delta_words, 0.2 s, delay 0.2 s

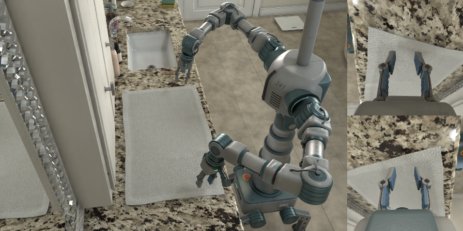R 36 1144 1449, -18 98 -4, 97 18 -16, 40. L 115 1135 800, -20 98 1, -89 -18 -41, 40. Base. Camera 1210, 0 70 72, 100 0 0

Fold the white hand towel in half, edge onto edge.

R right 69 down 16 away 9 tipaway 4 ccw 16 tipright 6 L right 68 down 17 away 8 tipnear 3 cw 16 tipright 7 B500500500
